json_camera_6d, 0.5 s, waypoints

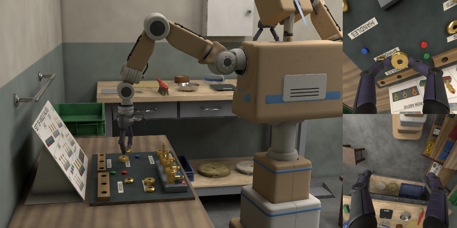R 467 -329 2095, 0 97 23, -95 6 -29, 126, tips 0 -74 146, 0 74 147. L -178 138 1678, -1 97 23, -25 22 -94, 34, tips 0 26 145, 0 -25 145. Base. Camera 609, 1 -97 -23
{"right": {"position": [0.467, -0.329, 2.095], "rotation": [0.300, 0.218, -0.929, -0.954, 0.065, -0.293], "gripper": 0.126, "thumb": [0.000, -0.074, 0.146], "index": [0.000, 0.074, 0.147]}, "left": {"position": [-0.178, 0.138, 1.678], "rotation": [0.969, 0.069, -0.238, -0.247, 0.219, -0.944], "gripper": 0.034, "thumb": [0.000, 0.026, 0.145], "index": [0.000, -0.025, 0.145]}, "base": [0.000, 0.000, 0.000]}

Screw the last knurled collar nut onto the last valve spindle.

{"right": {"position": [0.467, -0.329, 2.095], "rotation": [0.300, 0.220, -0.928, -0.954, 0.065, -0.293], "gripper": 0.126, "thumb": [0.000, -0.074, 0.146], "index": [0.000, 0.074, 0.147]}, "left": {"position": [-0.087, 0.079, 1.646], "rotation": [0.620, -0.175, 0.765, 0.785, 0.145, -0.602], "gripper": 0.019, "thumb": [0.000, -0.001, 0.134], "index": [0.000, 0.013, 0.128]}, "base": [0.000, 0.000, 0.000]}
